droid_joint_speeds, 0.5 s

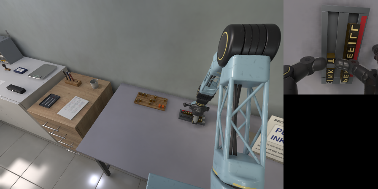R joints -7 44 -8 112 10 22 -4, 676 -6 781, 4 -3 -100, 100 -7 4, 14, tips 0 -20 158, 30 97 176, 0 18 161, -30 105 172. Torso joints 494. Camera 18 224 1646, 67 17 -72, 25 -97 0

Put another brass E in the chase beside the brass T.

[0.01, -0.09, 0.06, -0.01, -0.13, 0.08, -0.19, 0.90, 0.000, 0.000, 0.000, 0.000, 0.036, -0.025, 0.000, 0.002, -0.002, 0.000, 0.023, -0.018, 0.000]
